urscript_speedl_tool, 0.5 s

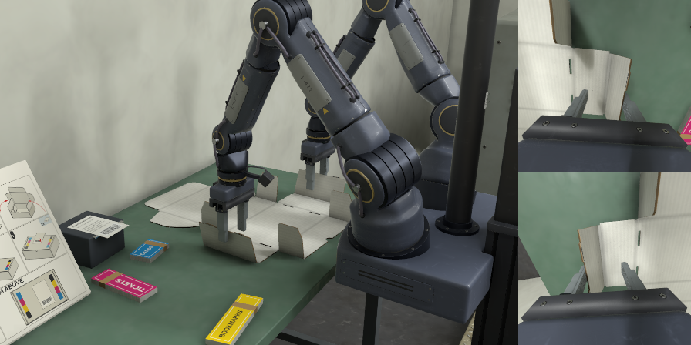R 166 643 1687, 0 100 1, -57 1 -82, 61. L -54 644 1366, 0 100 0, -56 0 -83, 61. Base. Camera 1483, 0 34 94, 100 -1 0

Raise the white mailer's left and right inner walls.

speedl(in_tool([0.002, -0.013, -0.004, 0.01, 0.00, 0.02]), a=5) # right
rq_move(207) # right
speedl(in_tool([-0.001, 0.013, -0.004, -0.01, 0.00, 0.02]), a=5) # left
rq_move(207) # left
set_base([0.000, 0.000, 0.000])
